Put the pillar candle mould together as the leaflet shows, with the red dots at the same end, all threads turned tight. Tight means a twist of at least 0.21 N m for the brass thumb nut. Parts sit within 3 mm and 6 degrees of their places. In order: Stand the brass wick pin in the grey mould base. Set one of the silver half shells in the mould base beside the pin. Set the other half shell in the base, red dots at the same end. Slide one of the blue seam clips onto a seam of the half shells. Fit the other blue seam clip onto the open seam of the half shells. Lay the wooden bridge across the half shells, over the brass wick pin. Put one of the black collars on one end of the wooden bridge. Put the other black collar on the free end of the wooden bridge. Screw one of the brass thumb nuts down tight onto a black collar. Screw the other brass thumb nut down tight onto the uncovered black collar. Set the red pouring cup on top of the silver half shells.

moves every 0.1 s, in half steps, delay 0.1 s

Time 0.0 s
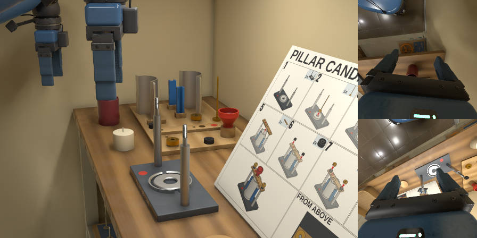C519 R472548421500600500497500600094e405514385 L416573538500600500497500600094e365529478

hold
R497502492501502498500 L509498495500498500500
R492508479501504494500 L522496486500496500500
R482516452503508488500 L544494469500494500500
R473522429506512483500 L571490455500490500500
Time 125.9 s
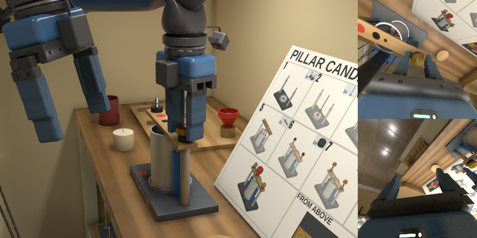C519 R468548379524597494537497593094e386529401 L501568423500600500569500428040e435504468

L500500500500380500500
L500500500500382500500
L498500499500382500500
L498498499500382500500
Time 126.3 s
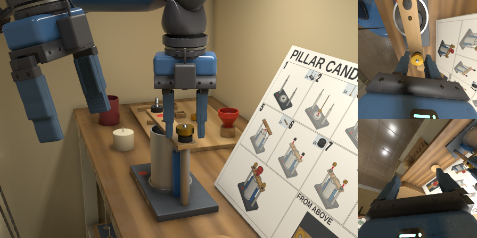C519 R468548379524597494537497593094e386529401 L501568423500600500600500509040e436504468

L500498500500382500500
L500498500500380500500
L500500500500380500500
L500500500500382500500
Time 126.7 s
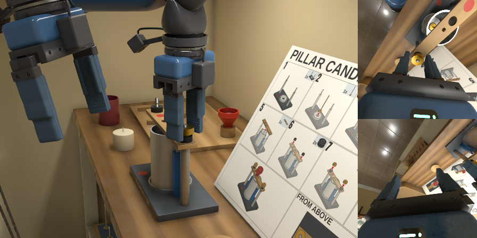C519 R468548379524597494537497593094e386529401 L501568423500600501555500584040e436504468

L500500500500382500500
L500498500498380499500
L500498500498380499500
L499500502500382500500
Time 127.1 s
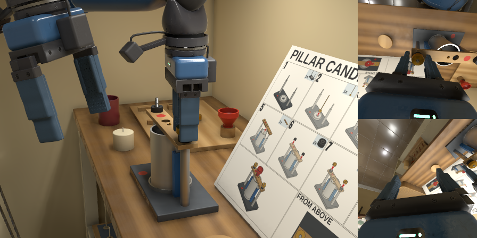C519 R468548379524597494537497593094e386529401 L501568423500600500468500595040e436504468

L499500502500382500500
L500500500500382500500
L500500500500380500500
L500498500500380500500
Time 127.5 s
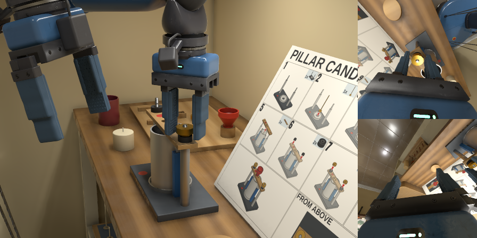C519 R468548379524597494537497593094e386529401 L501568423500600500406500535040e436504468

L498498499500382500481
L498500499500382500500
L500500500500398500500
L500500500500476500500
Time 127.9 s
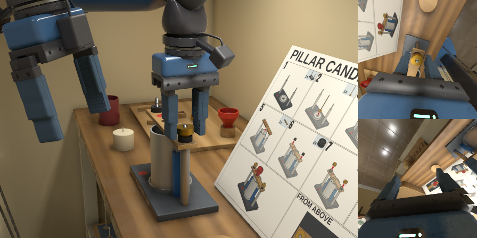C519 R468548379524597494537497593094e386529401 L501568423500600500414500450040e436504468

L500500500500562500500
L500500500500602500500
L500498500500610500500
L500498500500610500500
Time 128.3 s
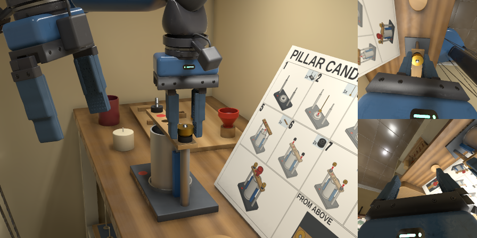C519 R468548379524597494537497593094e386529401 L501568423500600500400500491029e436504468

L500498500500610500500
L500498500500610500500
L500498500500610500490
L500498500500612500500
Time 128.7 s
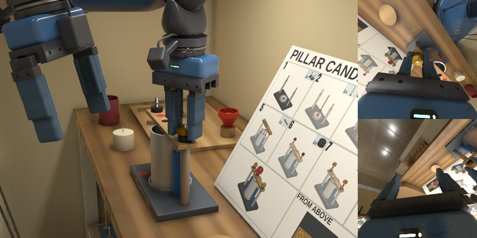C519 R468548379524597494537497593094e386529401 L501568423500600500426500567029e436504468

L500498500500612500500
L500498500500610500500
L500498500500610500500
L500498500500610500500
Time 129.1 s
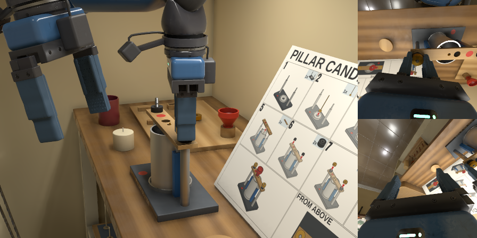C519 R468548379524597494537497593094e386529401 L501568423500600500501500600029e435504468

L500498500500610500500
L500498500500610500500
L500498500500610500500
L500498500500610500500
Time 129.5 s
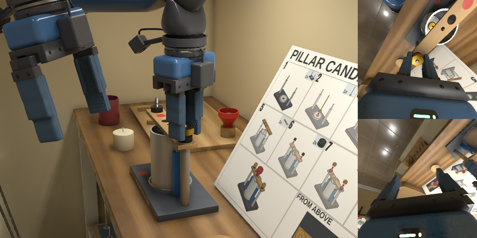C519 R468548379524597494537497593094e386529401 L501568423500600500574500567029e435504469

L500498500500610500500
L500498500500610500500
L500498500500612500500
L500500500500612500500
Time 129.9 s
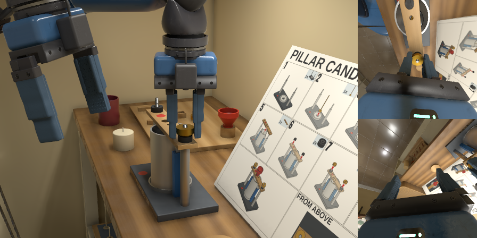C519 R468548379524597494537497593094e386529401 L501568423500600500600500490028e436504469

L500500500500606500500
L500500500501576498500
L500500500501544498490
L500500500500520500490
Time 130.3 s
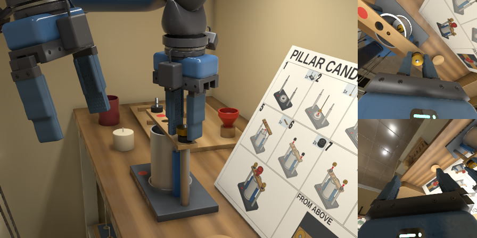C519 R468548379524597494537497593094e386529401 L501568423500600500574500433029e436504468

L500500500500508500490
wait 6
L500502500
hold
hold
L500502500500546500500
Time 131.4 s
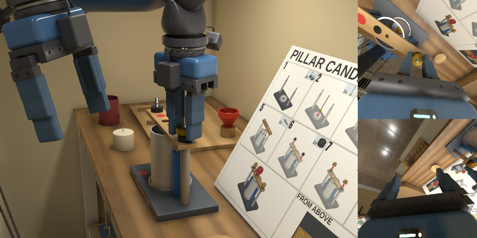C519 R468548379524597494537497593094e386529401 L501568423500600500571500429029e436504468

L500502500500586500500
L500502500500574500500
L500502500500540500500
L498500499500518500500
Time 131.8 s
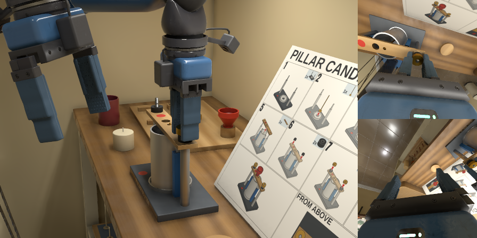C519 R468548379524597494537497593094e386529401 L501568423500600500535500406028e436504468

hold
hold
L498500499500504500512
hold
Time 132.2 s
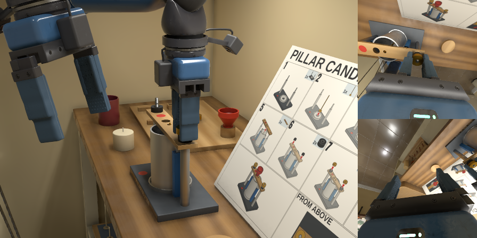C519 R468548379524597494537497593094e386529401 L501568423500600500529500404028e435504468

hold
L500500500
L500498500
L502482501
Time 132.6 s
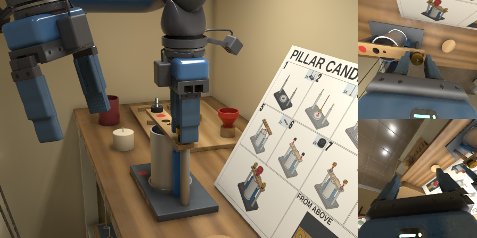C519 R468548379524597494537497593094e386529401 L501568423500600500528500404040e435504468

L501466503500498500500
L501458514499488502500
L500458532499476502504
L502470561501456503500
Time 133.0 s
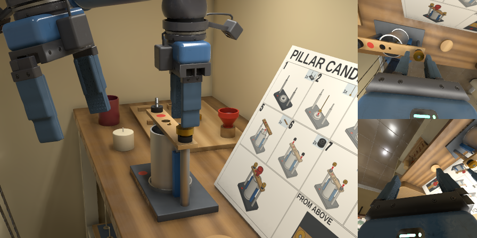C519 R468548379524597494537497593094e386529401 L501562424500600500531500405040e435505469

L503488587502436504500
L503504606502424504500
L504514613502420504500
L503520615502418504500
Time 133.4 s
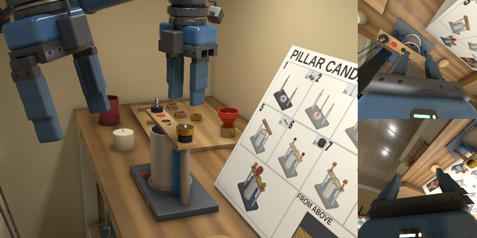C519 R468548379524597494537497593094e386529401 L502559444498600500574502433044e433511478

L504522613505418503500
L505524611505418503500
L504528613505418503500
L505532614504418500500
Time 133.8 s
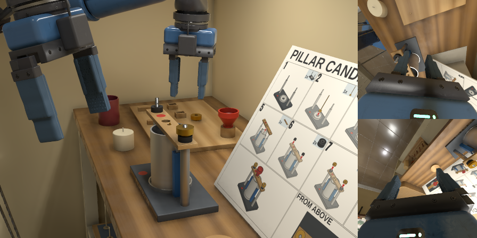C519 R468548379524597494537497593094e386529401 L503564466496600500598504482044e430516490

L508534613505418499500
L509536612505418499500
L507538611505418499500
L509540612504418498500
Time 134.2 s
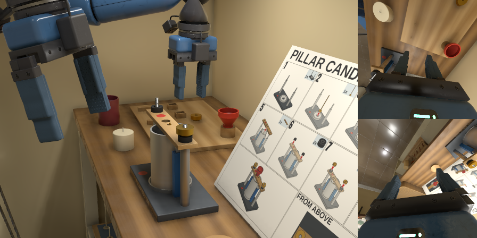C519 R468548379524597494537497593094e386529401 L505572494495600500586504550044e428518500

L511542613502418497500
L512544611503418495500
L511546608505420496500
L512546602502424497500
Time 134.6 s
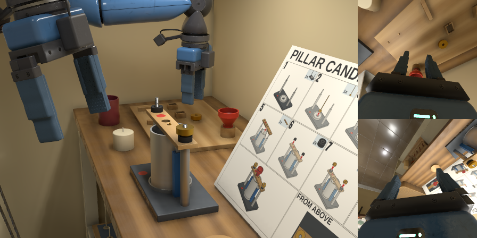C519 R468548379524597494537497593094e386529401 L507582519497600500541501591044e429517509

L512542590500432496500
L508536565502452497500
L506528538501472498500
L503514515501488498500
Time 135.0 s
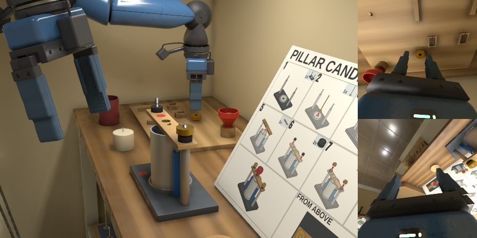C519 R468548379524597494537497593094e386529401 L509591536499600500498500600044e434514517

hold
hold
hold
L502514501
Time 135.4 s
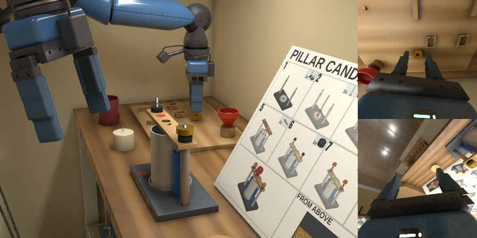C519 R468548379524597494537497593094e386529401 L509592537500600500495500600044e435513518

L503530502
L503534502
L502530501500500500460
L500518500500500500460
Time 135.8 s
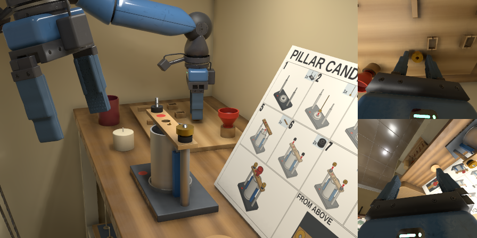C519 R468548379524597494537497593094e386529401 L510598537500600500495500600044e437511518

L498506499500500500460
hold
L500500500500500500468
hold
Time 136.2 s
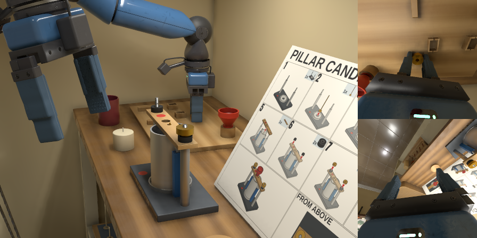C519 R468548379524597494537497593094e386529401 L510600537500600500495500600028e439510519

hold
hold
hold
hold
L499484502
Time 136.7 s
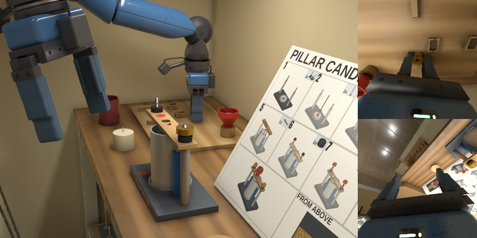C519 R468548379524597494537497593094e386529401 L510600537500600500495500600028e439509519

L498468499500498500500
L495458488500490500500
L492450474500476500500
L484448452500456500500
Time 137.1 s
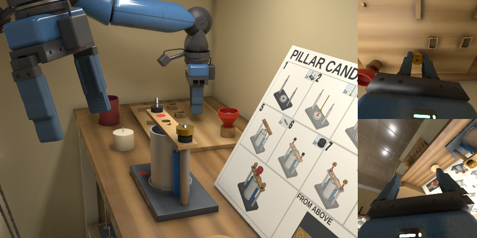C519 R468548379524597494537497593094e386529401 L509593536500600500489500599028e435512518

L477448431497438501500
L475448420497426501500
L475450416497422501500
L476454414497422501500
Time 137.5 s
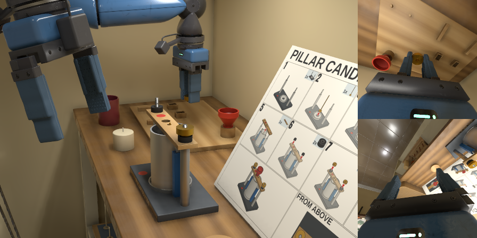C519 R468548379524597494537497593094e386529401 L505581521500600499444501583028e426519511

L476456414497420501500
L475456416497420501500
L477458417497422501500
L478460415496422500500
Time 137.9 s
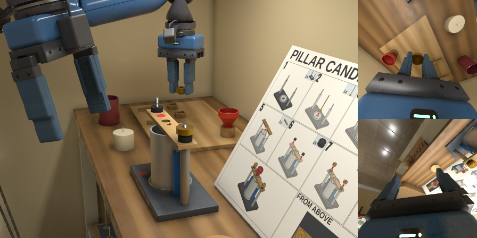C519 R468548379524597494537497593094e386529401 L499571503501600498407502537028e420522505

L478460415496420500500
L479462416496420500500
L481462417494422499500
L479468416494422499500
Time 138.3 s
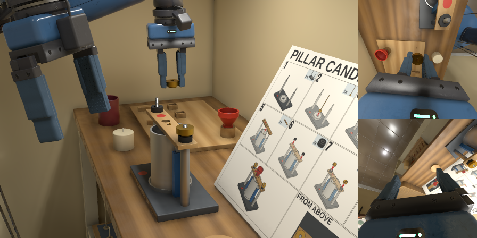C519 R468548379524597494537497593094e386529401 L494563484504600497402503478028e416523500

L478474418496422500500
L479488428498428503500
L481502438500436507500
L485512459502452508500
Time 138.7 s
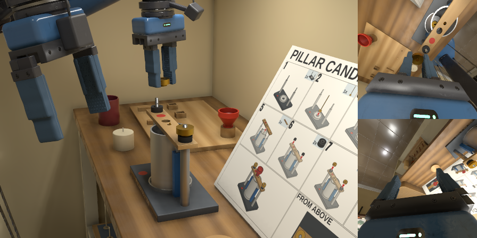C519 R468548379524597494537497593094e386529401 L490559467504600497428501430028e415523494

L490516478503472506500
L493510492501486505500
L497502498
L499500502500500500500
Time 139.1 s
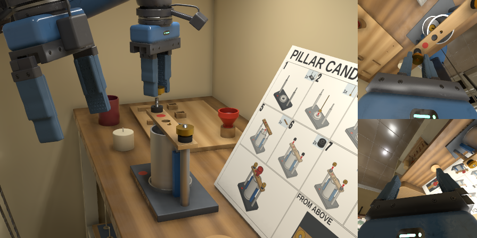C519 R468548379524597494537497593094e386529401 L488561463500600500443500417028e416523492

hold
L500500500
L498506499
L498512499
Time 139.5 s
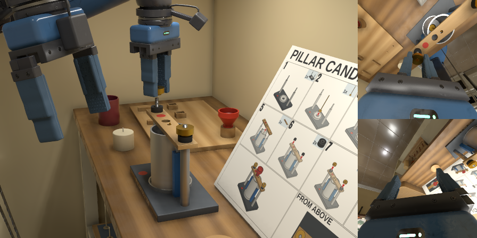C519 R468548379524597494537497593094e386529401 L488561463500600500443500418028e416523492

L499516502
L499516502
L500516500
L500516500
